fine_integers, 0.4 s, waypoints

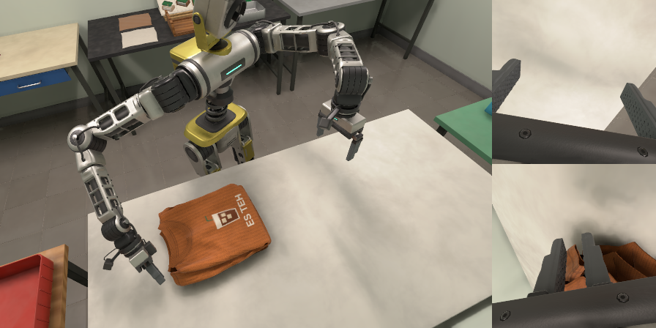R 290 -583 67, 70 -3 -72, -71 13 -69, 19. L 513 -14 351, 3 1 -100, -95 30 -3, 110. Base. Camera 675 -566 912, -43 46 -78, 76 65 -4
29046,-58298,6690,-16274,18891,-6982,1853,51343,-1433,35149,-18395,25050,-115,11000,0,0,0

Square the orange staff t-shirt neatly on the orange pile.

30613,-57392,10935,-16162,22421,-3504,1853,51338,-1440,35120,-18417,25037,-142,11000,-6,-4,-4
